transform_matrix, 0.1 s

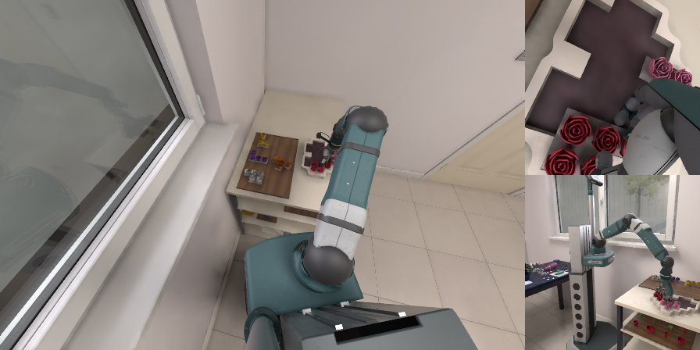R 544 -246 40, -46 40 -79, 60 -52 -61, 24, tips 17 20 106, 17 74 107, 7 44 73. Base. Camera 11 162 805, 56 -8 -83, -15 -99 0
matrix: 0.656 0.596 -0.464 0.544 0.755 -0.520 0.400 -0.246 -0.003 -0.613 -0.790 0.040; gripper: 0.024; thumb: 0.017 0.020 0.106; index: 0.017 0.074 0.107; middle: 0.007 0.044 0.073
base: 0.000 0.000 0.000

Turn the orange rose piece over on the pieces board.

matrix: 0.656 0.595 -0.465 0.544 0.755 -0.521 0.399 -0.246 -0.004 -0.612 -0.791 0.050; thumb: 0.016 0.020 0.106; middle: 0.007 0.044 0.074
base: 0.000 0.000 -0.001
